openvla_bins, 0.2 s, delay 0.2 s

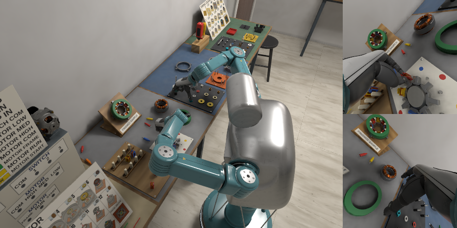R 59 -108 1420, 0 70 71, -87 -36 35, 72, tips 16 -12 123, 15 106 124, 6 43 74. L -45 104 1316, 0 70 71, 81 42 -41, 3, tips 15 -34 124, 16 -58 126, 7 -45 63. Base. Camera 1062, 0 -70 -71

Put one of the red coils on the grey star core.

128 128 128 128 128 128 191 128 128 128 128 128 128 128 128 128 129 129 127 126 120 120 0 128 128 128 128 128 128 128 128 128 128 128 128
